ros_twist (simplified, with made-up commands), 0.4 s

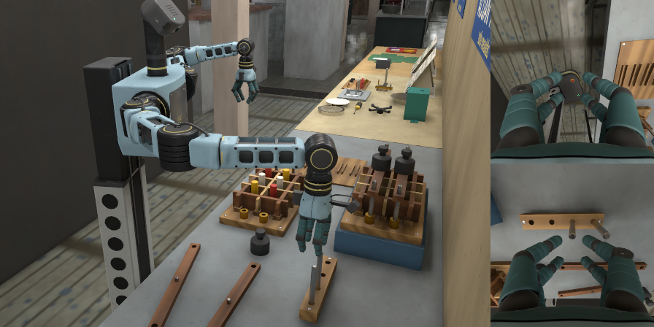R 544 -472 144, 0 0 -100, -28 -96 0, 28, tips 19 -22 131, 19 22 131, -19 21 131, -19 -22 131. L 272 497 217, 0 0 -100, 94 -35 0, 28, tips 18 22 131, 19 -22 131, -19 -22 131, -19 21 131. Base. Camera 488 -1312 693, -11 91 -39, 99 12 0

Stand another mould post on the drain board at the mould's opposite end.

right_twist: {linear: {x: 0.000, y: 0.000, z: -0.057}, angular: {x: 0.00, y: 0.00, z: 0.00}}
right_gripper: {position: 0.027}
right_thumb: {thumb_x: 0.000, thumb_y: 0.000, thumb_z: 0.000}
right_index: {index_x: 0.000, index_y: 0.000, index_z: 0.000}
right_middle: {middle_x: 0.000, middle_y: 0.000, middle_z: 0.000}
right_ring: {ring_x: 0.000, ring_y: 0.000, ring_z: 0.000}
left_twist: {linear: {x: 0.000, y: 0.000, z: 0.000}, angular: {x: 0.00, y: 0.00, z: 0.00}}
left_gripper: {position: 0.028}
left_thumb: {thumb_x: 0.000, thumb_y: 0.000, thumb_z: 0.000}
left_index: {index_x: 0.000, index_y: 0.000, index_z: 0.000}
left_middle: {middle_x: 0.000, middle_y: 0.000, middle_z: 0.000}
left_ring: {ring_x: 0.000, ring_y: 0.000, ring_z: 0.000}
cmd_vel: {linear: {x: 0.000, y: 0.000}, angular: {z: 0.000}}
